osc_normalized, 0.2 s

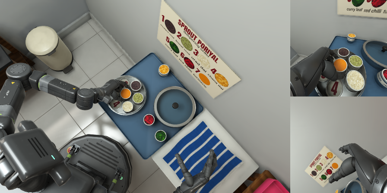R 374 -399 300, 82 56 13, 53 -82 23, 96, tips 15 -12 123, 21 106 124, 4 106 125, -13 107 122, -28 104 102. L 504 -29 57, 10 -58 -81, -99 -17 0, 31, tips 15 -15 124, 15 -77 126, 6 -45 63, -10 -42 56, -22 -42 51. Camera 322 -226 1064, 21 10 -97, 46 -89 1

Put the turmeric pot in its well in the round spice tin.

[0.000, 0.000, 0.000, 0.000, 0.000, 0.000, -1.00, 0.000, 0.000, 0.000, 0.000, 0.000, 0.000, 0.000, 0.000, 0.000, 0.000, 0.000, 0.000, 0.000, 0.000, 0.000, -0.005, -0.001, 0.010, 0.000, 0.000, 0.000, 0.33, -0.006, 0.139, 0.024, -0.013, -0.138, 0.025, 0.000, 0.000, 0.000, 0.000, 0.000, 0.000, 0.000, 0.000, 0.000]
